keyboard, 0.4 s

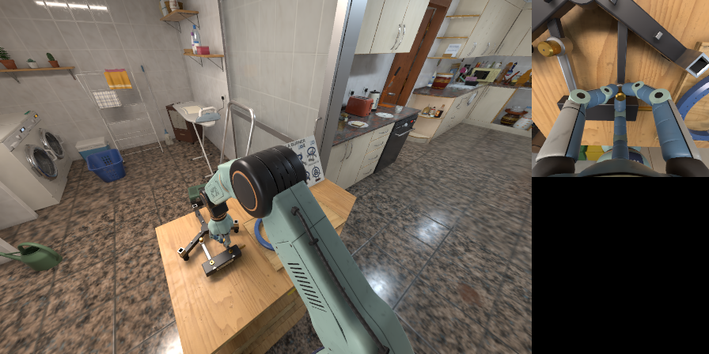R -173 655 442, 1 100 -1, 99 -1 13, 9, tips 0 -12 146, 12 4 146, -11 6 147. Base. Camera 713, 0 59 81, 100 0 0

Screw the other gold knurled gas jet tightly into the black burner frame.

> d10 r29 w6 x4 thumb 0 -12 6 index 16 1 8 middle -12 12 9
